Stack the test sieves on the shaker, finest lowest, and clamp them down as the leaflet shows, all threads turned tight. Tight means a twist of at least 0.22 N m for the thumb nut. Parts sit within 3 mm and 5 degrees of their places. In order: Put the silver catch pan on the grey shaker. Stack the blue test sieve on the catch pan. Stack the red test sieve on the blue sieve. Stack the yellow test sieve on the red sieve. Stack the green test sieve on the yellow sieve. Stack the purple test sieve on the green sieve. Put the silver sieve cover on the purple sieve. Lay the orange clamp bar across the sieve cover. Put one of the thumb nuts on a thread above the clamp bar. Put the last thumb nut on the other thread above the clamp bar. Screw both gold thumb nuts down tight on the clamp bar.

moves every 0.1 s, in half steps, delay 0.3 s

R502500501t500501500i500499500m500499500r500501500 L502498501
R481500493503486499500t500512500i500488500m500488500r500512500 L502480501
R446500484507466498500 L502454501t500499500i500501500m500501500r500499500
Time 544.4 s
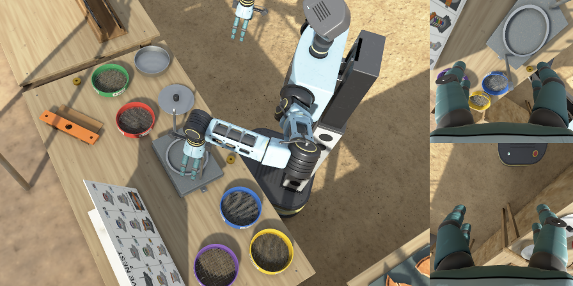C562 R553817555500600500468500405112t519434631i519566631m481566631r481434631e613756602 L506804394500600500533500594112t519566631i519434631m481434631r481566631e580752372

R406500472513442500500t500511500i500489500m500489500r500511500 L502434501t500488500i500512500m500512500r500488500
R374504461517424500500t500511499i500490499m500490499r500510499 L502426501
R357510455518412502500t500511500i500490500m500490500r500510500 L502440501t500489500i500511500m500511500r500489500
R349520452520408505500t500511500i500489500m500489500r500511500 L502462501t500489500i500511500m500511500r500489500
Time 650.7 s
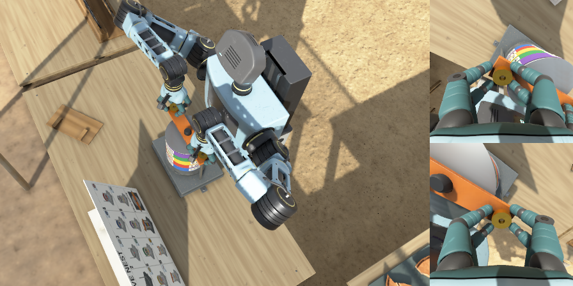C562 R487802442500600500404500527027t518479631i519521631m481521631r481478631e447762504 L513802397500600500405500531027t519522631i519478631m481478631r481521631e559745335

R502498501500348500500e493518492 L501498503498348499500e507488508
R502498501500348500500t500501500i500498500m500498500r500501500e495514493 L501498503500348500500t500499500m500501500r500499500e503492506
R502498501500350500500t500510500i500494500m500495500r500510500e496510495 L501498503500348500500t500490500i500510500m500510500r500495500e499498502
R502500501500350500500m500495500e498504499 L502500501500348500500t500495500e502496504
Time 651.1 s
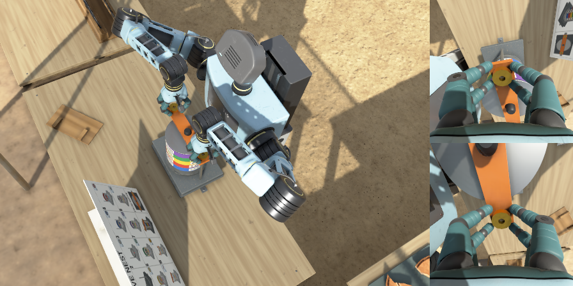C562 R487802442500600500415500447027t518479631i519521631m481521631r481478631e445767501 L513802397500600500413500451027t519522631i519478631m481478631r481521631e562740338

R502500501500378500500t500505500i500494500m500495500r500505500 L502500501500376500500t500495500i500505500m500505500r500495500
R502500501500424500500t500499500i500494500m500495500r500502500 Lt500496500i500504500m500504500r500495500
R502500501500494500500t500501499i500498499m500498499r500503499e504492505 L502500501500492500500m500499500r500498500
R502500501500562500500t500508497i500490495m500491496r500512495e508480514 L502500501500562500500t500495498i500508497m500509497r500493497
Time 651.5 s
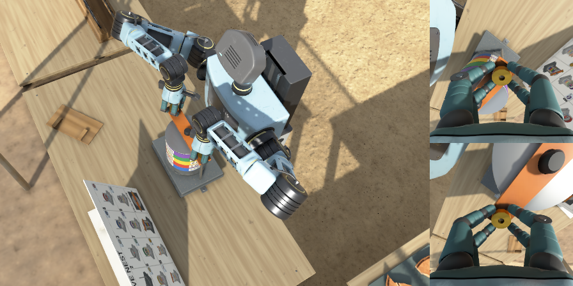C562 R487802442500600500481500402014t519486631i519517631m481517631r481485631e444768501 L513802397500600500477500403014t519515631i519486631m481485631r481517631e563739339

R502500501500612500500t500513495i500482491m500483492r500520491 L502500501500612500500t500492496i500513495m500515494r500487495
R502498501500638500500t500515494i500479490m500479490r500523489e516464521 L502500501500638500500t500492496i500514494m500516493r500486494
R502498501500648500500 L503498499500648500500t500491496i500515493m500516493r500484493
R503498499500650500500 L503498499500650500500t499490495i500517491m500519491r500482491
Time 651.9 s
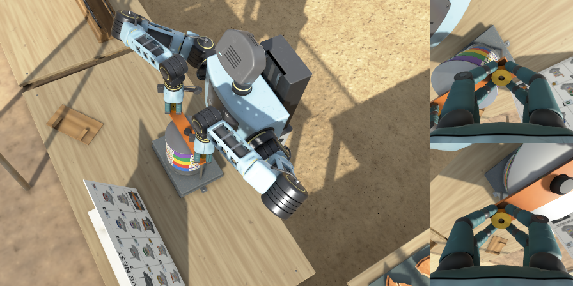C562 R487802442500600500483500401009t519488630i519513630m481514630r481486631e445766502 L513802397500600500480500402009t519513631i519488631m481486631r481515631e561741338

R503498499500652500500t499511495i500482491m500482491e520462521 L503498499502652501500t499489495i500519490m500521490r500479490e473534478
R502496501500652500500m500483492r500519491 L503498499502652501500
R502496501499654502500t499510495i500483492m500484492r500518491 L503498499502652501500
R502498501500654500500t499509496m500485493e525462521 L503498499499652502500
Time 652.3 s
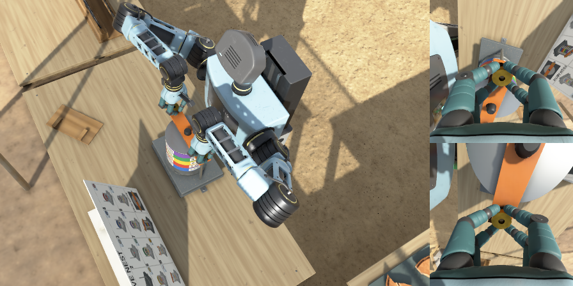C562 R487802442500600501418500443005t520491630i519511630m481511630r481489630e448761505 L513802397500600500416500446004t519510629i519490630m481488630r481514630e556747334

R502498501499654502500i500484493r500517492 L503498499499654502500e478526490
R502496501500652500500e520472514 L502498501499654502500
R502496501500652500500 L502498501500654500500
R502496501500652500500 L502498501500652500500e477528492
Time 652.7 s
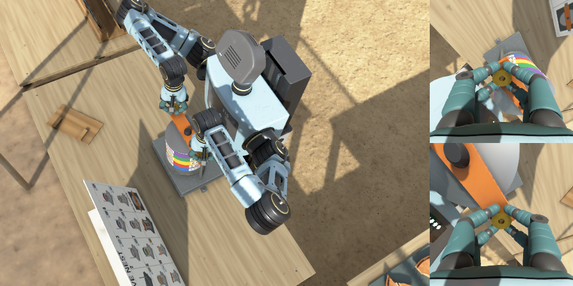C562 R487802442500600501403500523005t520491630i519511630m481512630r481489630e451755508 L513802396500600500404500526002t519509629i519491630m481489630r481514631e552752331

R502498501500654500500 L502498501500652500500
R502498501502654501500e529466514 L502498501502652501500
R502496501502654501500 L502498501500654500500
R503496502502652501500 L503498499500654500500e474534492
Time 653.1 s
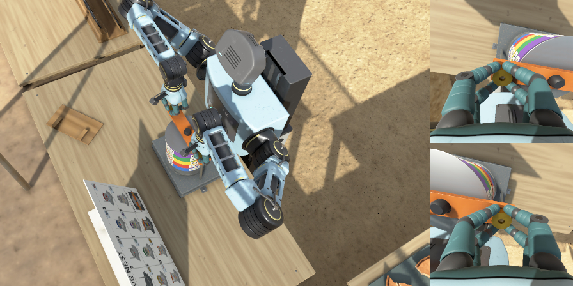C562 R487802442501600500452500588005t520491630i519511630m481512630r481489630e454751511 L513802396500600500455500589002t519509629i519491630m481489630r481514631e549757330

R503496502499652502500i501485493m501486493r501517492 L503498502500654500500
R503496502500652500500e534464513 L504498500500652500500
R504496500500654500500 L504498500502652501500
R504496500500654500500 L504498500502654501500e472540500
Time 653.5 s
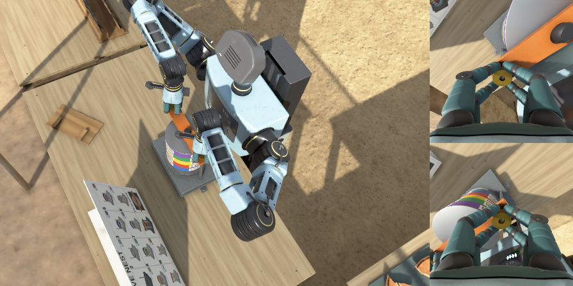C562 R487802442501600500533500594005t520490630i519511630m481512630r481489630e459745513 L512802396500600500536500593002t520509629i519491630m481489630r481514631e544762329

R504496500502654501500e525478505 L504498500500654500500e479528500
R504496500502654501500i501485493m501484493r501516492e514488503 L504498500500654500500t499493497i500516492m500518491r500480491e493510500
R503496499500654500500e504496500 L504498500500654500500t498495497i500515492m500515491r500481491e493508500
R504496500500654500500 L506496501500654500500t498497498i500513493m500512493r500484492
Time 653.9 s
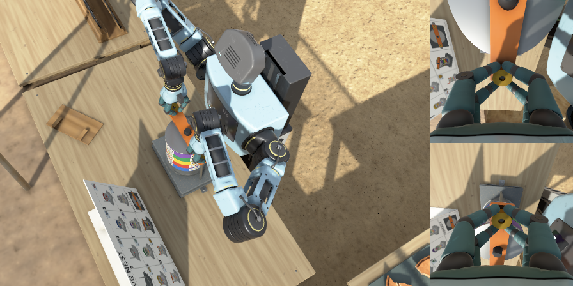C562 R487802442500600499592500539005t520490630i519511630m481512630r481489630e464740514 L512802397500600500593500536000t520507628i519491629m481490630r481515631e540768328

R504496500500626500500 L507496500500626500500t497499499i500511495m500509495r500486494
R504496500500582500500i501485493m501483492r501516492 L505496499500582500500t497501500i500510495m500507496r500488494
Lr500488495
Rt499507497m500485493r500515493 Li500510496m500506497
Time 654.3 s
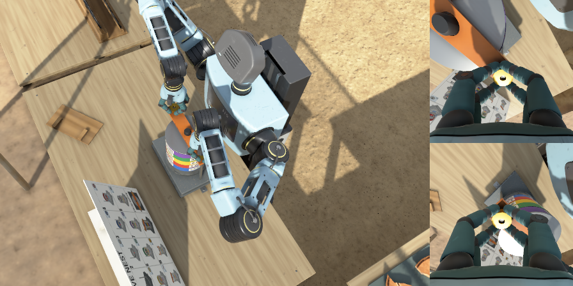C562 R487802442500600500591500459004t519491630i519511630m481513630r481489630e466739515 L512802397500600500590500456000t522505627i519490630m481493629r481514630e537770329

Ri500487494
Ri500488494m500486494r500513494
Rt499507497i500489494m500487494r500512494 Lt497502501m500506497
Rt500503499i500495498m500494498r500506498 Lt497504501i500507496m500502498r500491496
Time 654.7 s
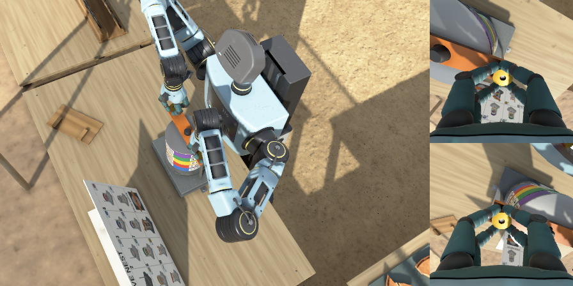C562 R487802442500600499578500438002t519491629i519510630m481513630r481490630e467738515 L512803397500600500576500435000t522504627i519490630m481494628r481514630e536772329

Rt500499500i500501500m500501500r500499500 Lt497514503i500494500m500489501r500503499
Rt500498500i500502500m500502500r500498500 Lt497525504i500481502m500476503r500516501
Rt500496500i500504500m500504500r500496500 L505496499t498525504i500478502m500474503r500519501
Rt499488500i500513500m500512500r500488500 Lt498522501i500480501m500477501r500518501
R502498501t499475500i500525500m500522500r500475500 Lt499510500i500489500m500489500r500510500
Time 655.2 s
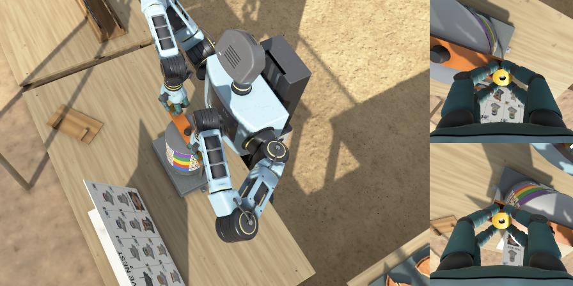C562 R487802442500600500578500437006t520489630i519511630m481515631r481488630e467738515 L512802397500600500575500434016t520516630i519484630m481486630r481518630e536772329

Rt499473500i500526500m500517500r500474499 Lt499504500r500504500
Rt500487501i500514501m500510500r500484500 Li500499500
Rt500498500i500504500r500496500 Lt500499500
Ri500498500r500502500
